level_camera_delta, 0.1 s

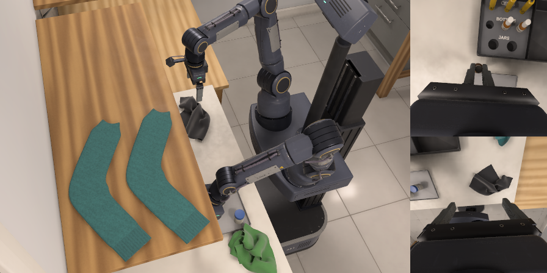R -3 1180 1049, 0 100 0, -30 0 95, 110. L 21 1341 603, -38 92 -12, -31 0 95, 16. Base. Camera 1466, 3 82 57, 100 -3 0

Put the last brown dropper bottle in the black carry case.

R500500500500500500500 L455500495500500501485 B500500500
